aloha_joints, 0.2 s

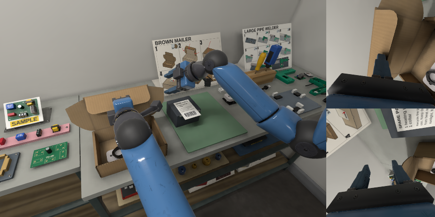R joints -4 8 107 7 -66 -59, 636 -155 193, 75 16 -64, -62 52 -59, 59. L joints -12 1 107 12 -38 78, 626 71 214, 89 -32 -33, -31 11 -94, 0. Torso joints 773. Base. Camera 215 248 566, 56 -50 -66, -66 -75 1
[-0.208, 0.017, 1.869, 0.207, -0.668, 1.362, 0.00, -0.063, 0.143, 1.871, 0.126, -1.150, -1.024, 0.63, 0.773, 0.000, 0.000, 0.000]

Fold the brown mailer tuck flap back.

[-0.209, 0.024, 1.845, 0.209, -0.659, 1.357, 0.00, -0.063, 0.144, 1.868, 0.126, -1.148, -1.024, 0.63, 0.773, 0.000, 0.000, 0.000]
